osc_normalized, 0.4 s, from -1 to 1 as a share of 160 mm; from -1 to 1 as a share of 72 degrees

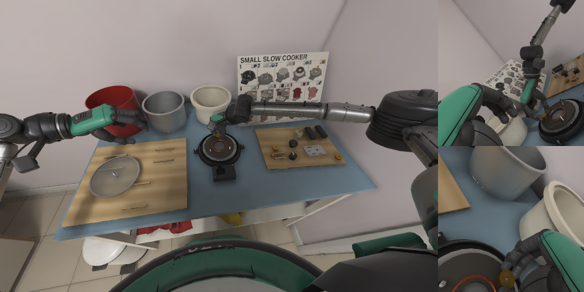R 523 -81 49, 0 -1 -100, 89 46 0, 17, tips 13 31 123, 24 64 126, 6 62 125, -10 42 57, -22 41 52. L 427 175 197, 20 -55 -81, -27 77 -58, 46, tips 15 -16 125, 24 -77 125, 6 -77 125, -10 -40 66, -21 -39 60. Base. Head -9 48. Camera 103 -13 512, 61 -10 -79, -16 -99 1

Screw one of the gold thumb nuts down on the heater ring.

[0.002, 0.004, 0.008, 0.004, -0.009, -0.624, 0.96, 0.000, 0.000, 0.000, 0.000, 0.000, 0.000, 0.000, 0.000, 0.000, 0.000, 0.000, 0.000, 0.000, 0.000, 0.000, 0.000, 0.000, 0.000, 0.000, 0.000, 0.000, 0.04, 0.000, 0.000, 0.000, 0.000, 0.000, 0.000, 0.000, 0.000, 0.000, 0.000, 0.000, 0.000, 0.000, 0.000, 0.000, 0.000, 0.000, 0.000, 0.000, 0.000]
